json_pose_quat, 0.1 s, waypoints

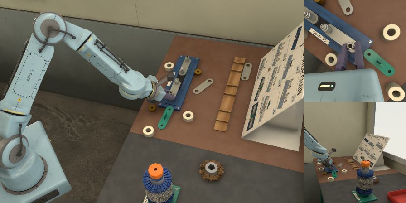R 658 -34 50, 72 -7 -69, -10 -100 1, 17. Base. Camera 245 -832 1056, 26 61 -75, 87 -49 -10
{"arm": {"position": [0.658, -0.034, 0.050], "rotation": [0.023, 0.918, -0.043, 0.392], "gripper": 0.017}, "base": [0.000, 0.000, 0.000]}

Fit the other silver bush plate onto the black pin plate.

{"arm": {"position": [0.658, -0.034, 0.041], "rotation": [0.021, 0.918, -0.041, 0.393], "gripper": 0.000}}
